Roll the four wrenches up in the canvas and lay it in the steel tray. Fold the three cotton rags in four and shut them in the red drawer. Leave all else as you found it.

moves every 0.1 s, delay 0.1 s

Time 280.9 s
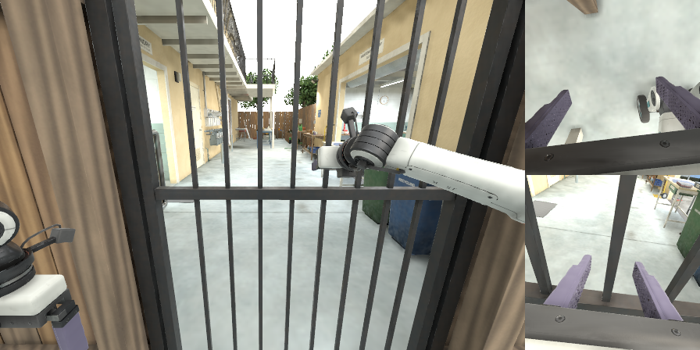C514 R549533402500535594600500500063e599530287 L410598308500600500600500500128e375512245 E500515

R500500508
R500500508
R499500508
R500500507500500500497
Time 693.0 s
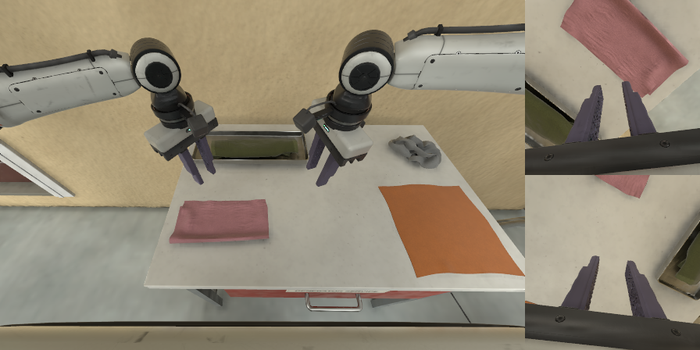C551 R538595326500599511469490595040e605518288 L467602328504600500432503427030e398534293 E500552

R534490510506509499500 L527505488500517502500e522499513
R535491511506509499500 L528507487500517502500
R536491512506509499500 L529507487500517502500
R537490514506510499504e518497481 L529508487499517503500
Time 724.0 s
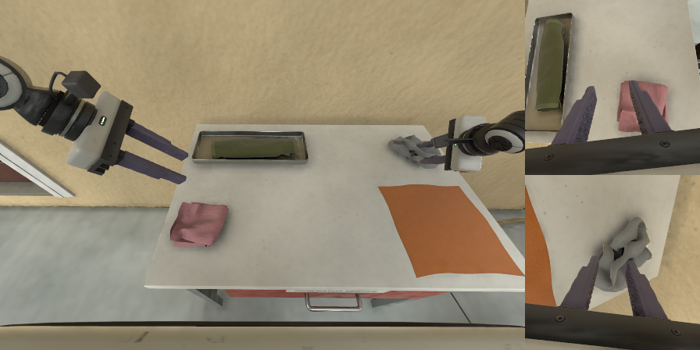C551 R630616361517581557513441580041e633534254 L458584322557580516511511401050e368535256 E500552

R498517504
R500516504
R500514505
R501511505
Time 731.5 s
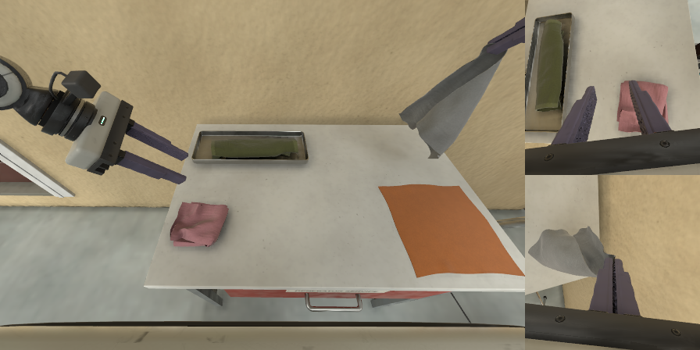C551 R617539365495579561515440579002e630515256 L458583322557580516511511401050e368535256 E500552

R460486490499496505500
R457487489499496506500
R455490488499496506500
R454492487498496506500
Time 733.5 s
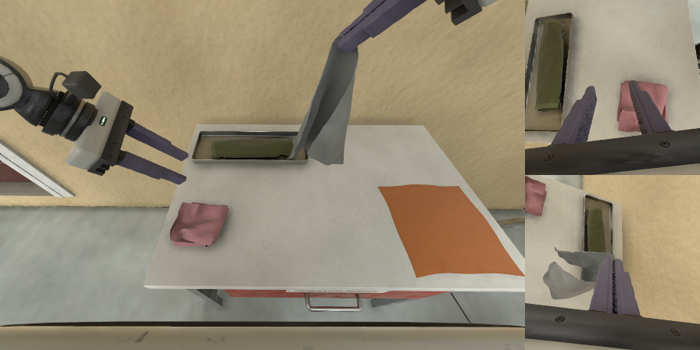C551 R530531341452574546514455588002e620506268 L458584322557580516511511401050e368535256 E500552

R490500497
hold
hold
hold
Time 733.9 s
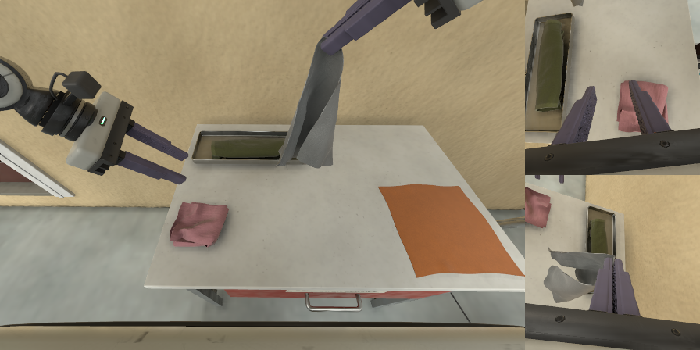C551 R526531340450574545514456589002e619505269 L458584322557580516511511401050e368535256 E500552

hold
hold
hold
hold
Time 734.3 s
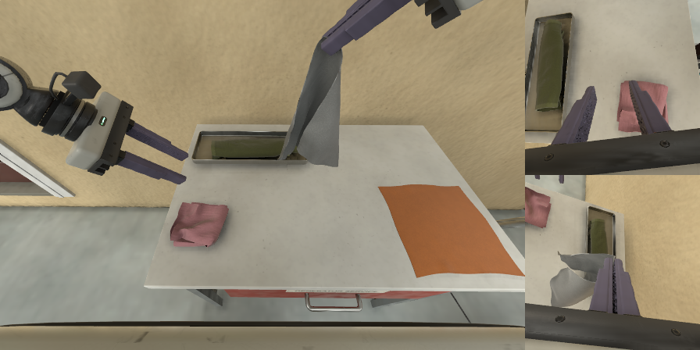C551 R527531340450574545514456588002e619505269 L458584322557580516511511401050e368535256 E500552

hold
hold
hold
hold
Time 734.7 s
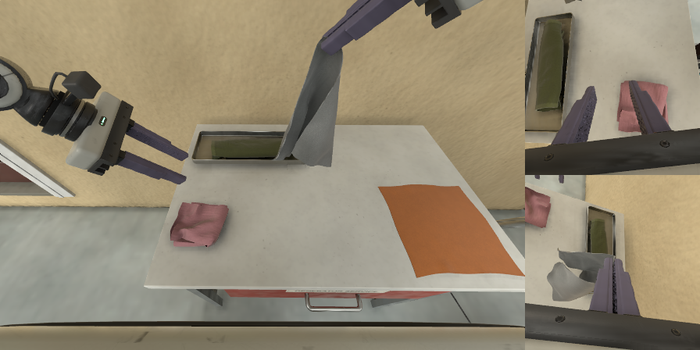C551 R527531340450574545514456588002e619505269 L458584322557580516511511401050e368535256 E500552

hold
hold
hold
hold
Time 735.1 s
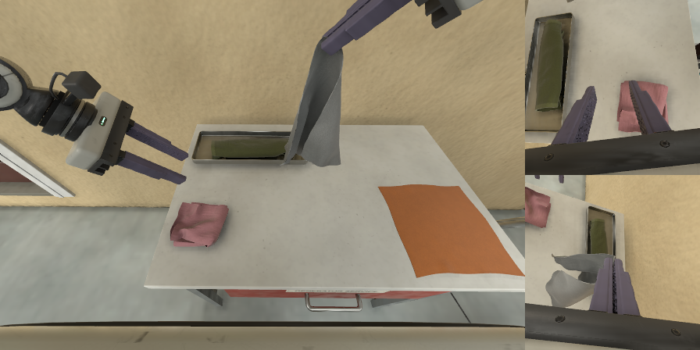C551 R527531340450574545514456588002e619505269 L458584322557580516511511401050e368535256 E500552

hold
hold
hold
hold
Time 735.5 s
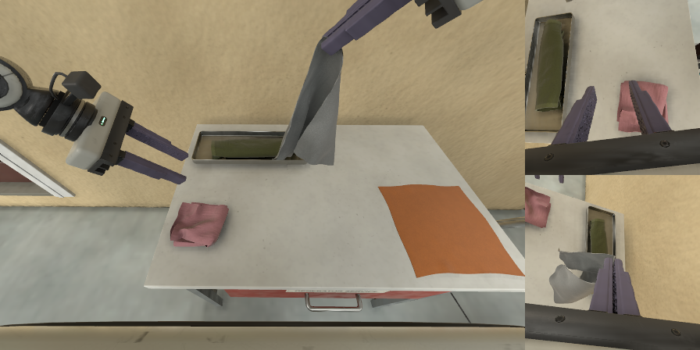C551 R527531340450574545514456588002e619505269 L458584322557580516511511401050e368535256 E500552

hold
hold
hold
hold
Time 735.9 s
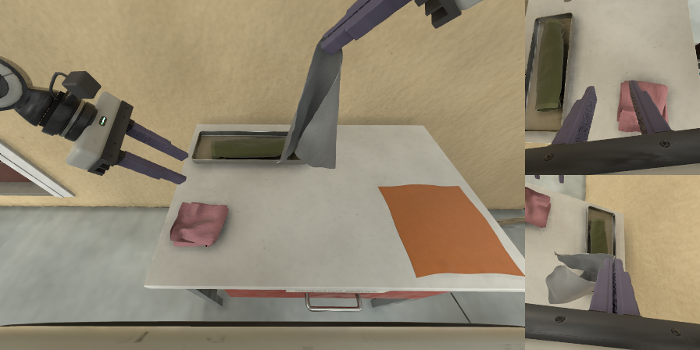C551 R527531340450574545514456588002e619505269 L458584322557580516511511401050e368535256 E500552

hold
hold
hold
hold
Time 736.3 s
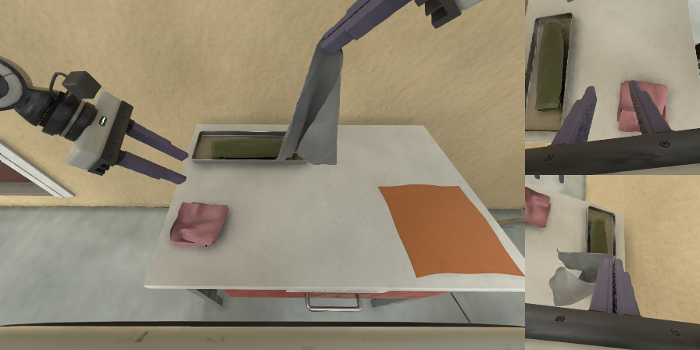C551 R527531340450574545514456588002e619505269 L458584322557580516511511401050e368535256 E500552

hold
hold
hold
hold
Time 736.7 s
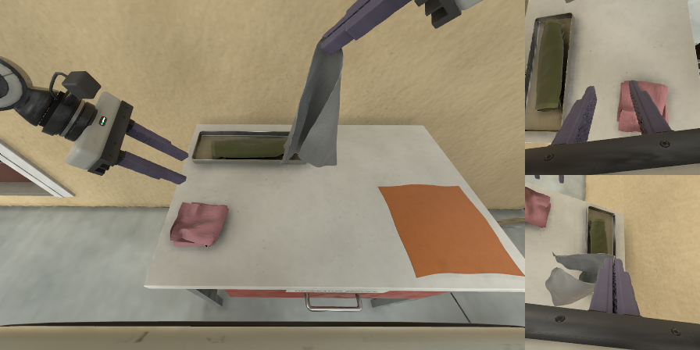C551 R527531340450574545514456588002e619505269 L458584322557580516511511401050e368535256 E500552

hold
hold
hold
hold
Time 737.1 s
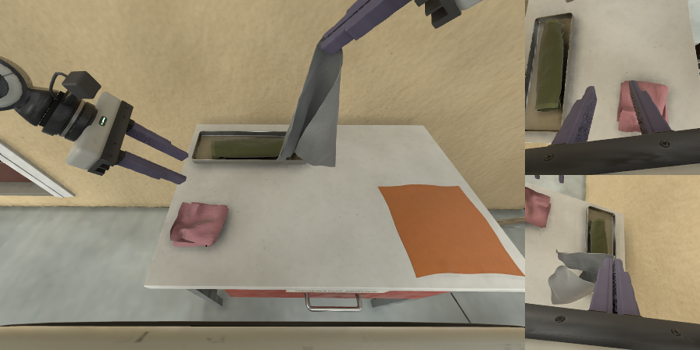C551 R527531340450574545514456588002e619505269 L458584322557580516511511401050e368535256 E500552

hold
hold
hold
hold
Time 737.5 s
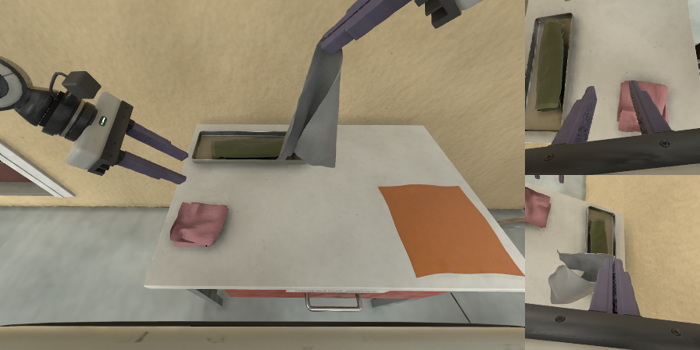C551 R527531340450574545514456588002e619505269 L458584322557580516511511401050e368535256 E500552

hold
hold
hold
hold
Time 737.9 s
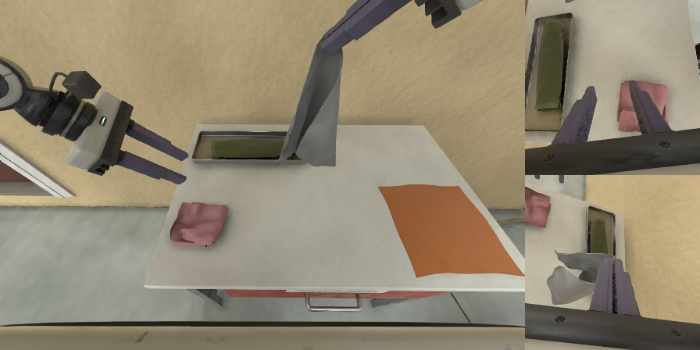C551 R527531340450574545514456588002e619505269 L458584322557580516511511401050e368535256 E500552

hold
hold
hold
hold
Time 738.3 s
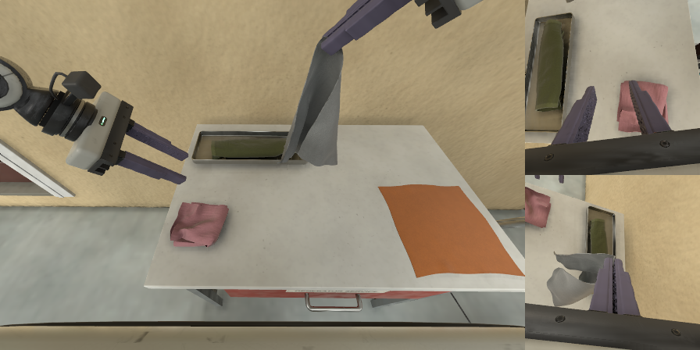C551 R527531340450574545514456588002e619505269 L458584322557580516511511401050e368535256 E500552

hold
hold
hold
hold
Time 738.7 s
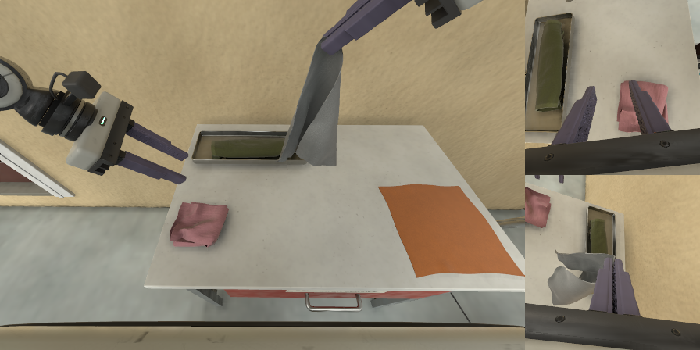C551 R527531340450574545514456588002e619505269 L458584322557580516511511401050e368535256 E500552

hold
hold
hold
hold
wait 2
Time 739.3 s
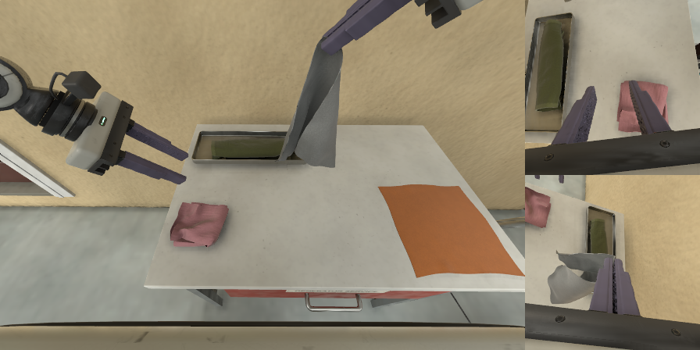C551 R527531340450574545514456588002e619505269 L458584322557580516511511401050e368535256 E500552

hold
hold
hold
hold
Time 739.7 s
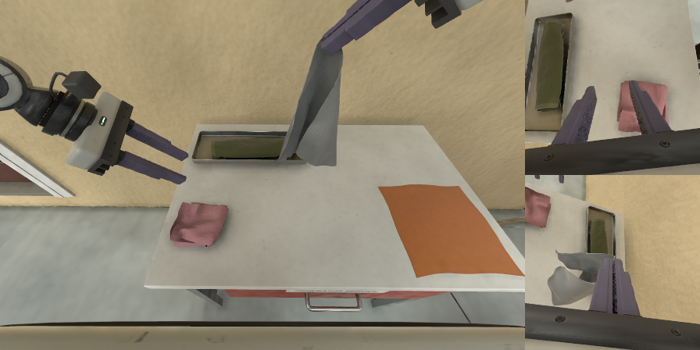C551 R527531340450574545514456588002e619505269 L458584322557580516511511401050e368535256 E500552

hold
hold
hold
hold
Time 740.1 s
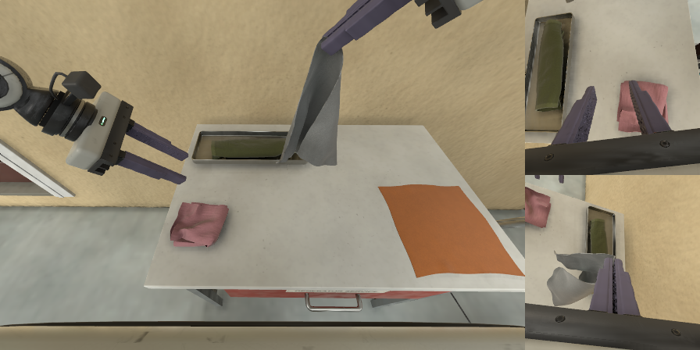C551 R527531340450574545514456588002e619505269 L458584322557580516511511401050e368535256 E500552

hold
hold
hold
hold
hold
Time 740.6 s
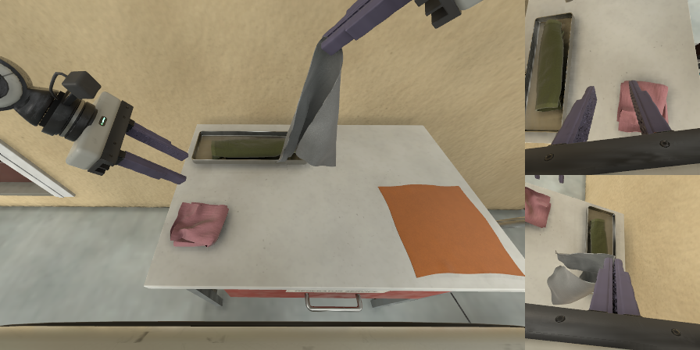C551 R527531340450574545514456588002e619505269 L458584322557580516511511401050e368535256 E500552

hold
hold
hold
hold
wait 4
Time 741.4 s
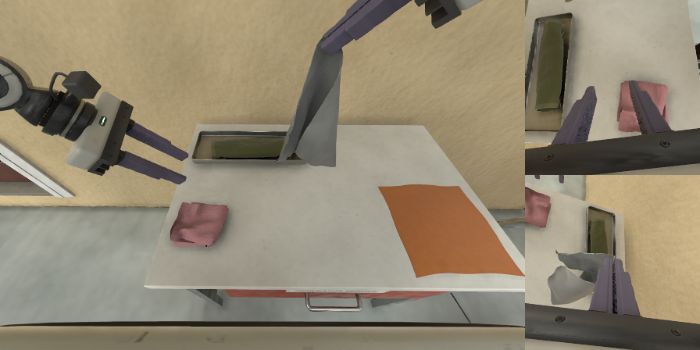C551 R527531340450574545514456588002e619505269 L458584322557580516511511401050e368535256 E500552

hold
hold
hold
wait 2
L506500500500498499500
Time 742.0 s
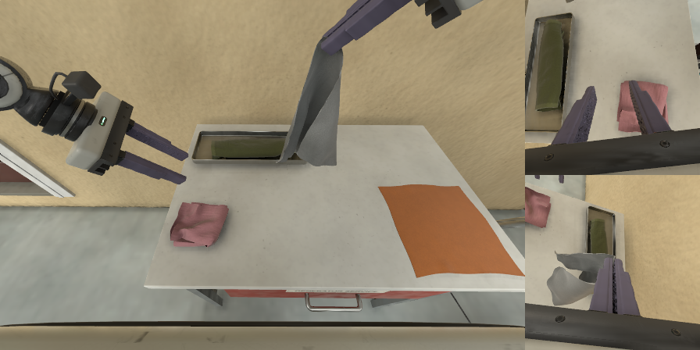C551 R527531340450574545514456588002e619505269 L458584322557580516511511401050e368535256 E500552

L512499500500495498500
L519499500501493496500
L523499500501491494497
L526499499501490493500
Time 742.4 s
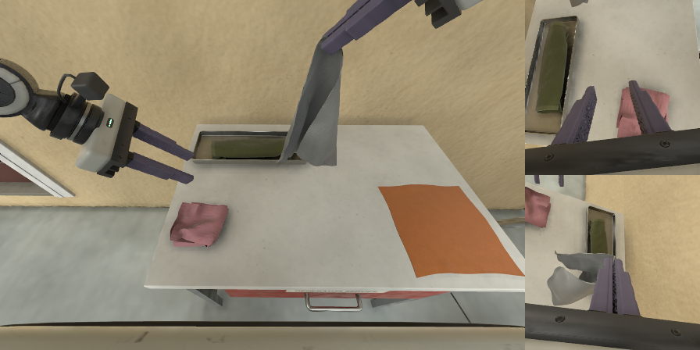C551 R527531340450574545514456588002e619505269 L464584322559578521520511403050e368535257 E500552

L528498500502489493500
L529498500502488493500
L529498499501489493500
L529498499501489493500
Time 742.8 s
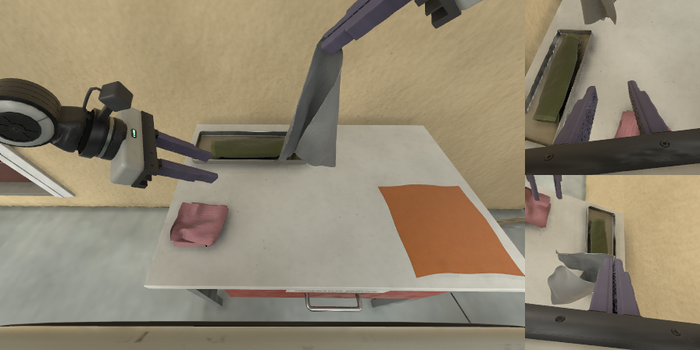C551 R527531340450574545514456588002e619505269 L476583322562571533537511408047e370537262 E500552

L529498500501488493496e510505519
L529498500501488493500e512506522
L528498499501489493500
L527498500501489492500
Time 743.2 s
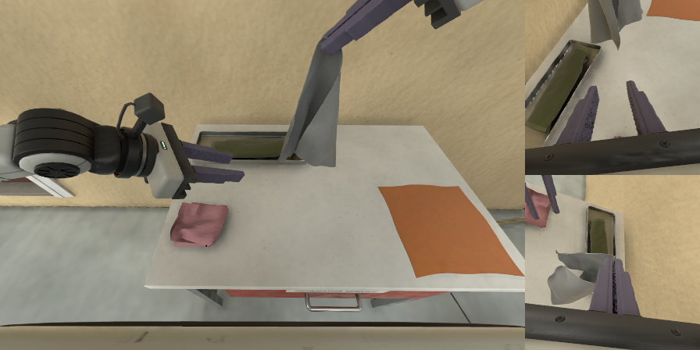C551 R527531340450574545514456589002e619505269 L489582321562564545553508416043e376540271 E500552

L527497501502488492500
L526498500502489493500
L524498500501490494497
L518498501501492495500
